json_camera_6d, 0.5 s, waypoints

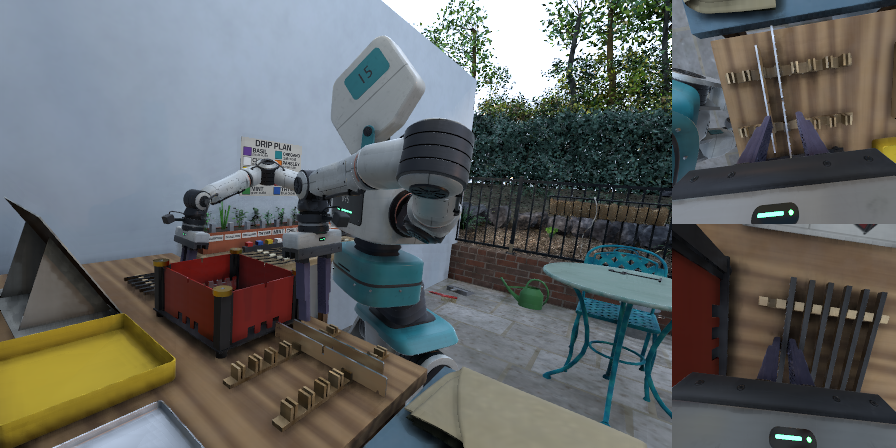R -465 181 1014, -17 99 4, -76 -15 63, 16. L -45 180 685, 0 100 8, -64 6 -76, 45. Base. Camera 387, 7 -99 -14
{"right": {"position": [-0.465, 0.181, 1.014], "rotation": [-0.630, -0.078, -0.773, -0.758, -0.152, 0.634], "gripper": 0.016}, "left": {"position": [-0.045, 0.180, 0.685], "rotation": [0.765, 0.047, -0.642, -0.643, 0.063, -0.763], "gripper": 0.045}, "base": [0.000, 0.000, 0.000]}

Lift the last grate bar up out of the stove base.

{"right": {"position": [-0.407, 0.057, 0.921], "rotation": [-0.198, -0.013, -0.980, -0.975, -0.102, 0.198], "gripper": 0.016}, "left": {"position": [-0.045, 0.180, 0.685], "rotation": [0.765, 0.047, -0.642, -0.644, 0.063, -0.763], "gripper": 0.045}, "base": [0.000, 0.000, 0.000]}
